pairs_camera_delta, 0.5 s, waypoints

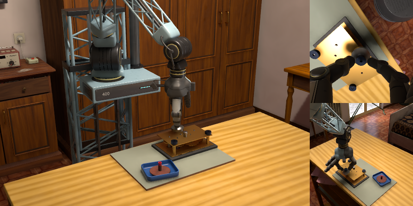R 89 63 1508, 2 93 36, 16 -36 92, 27, tips 0 -26 175, 30 125 157, 0 24 178, -30 125 157. Camera 699, -1 -94 -35

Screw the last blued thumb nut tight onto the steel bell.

position x=+0 y=+1 z=+0 rotation rx=+0.0 ry=+3.2 rz=+1.2 grip=-21 thumb thumb_x=+0 thumb_y=+5 thumb_z=+0 index index_x=+0 index_y=-1 index_z=+1 middle middle_x=+0 middle_y=-6 middle_z=-1 ring ring_x=+0 ring_y=-1 ring_z=+1
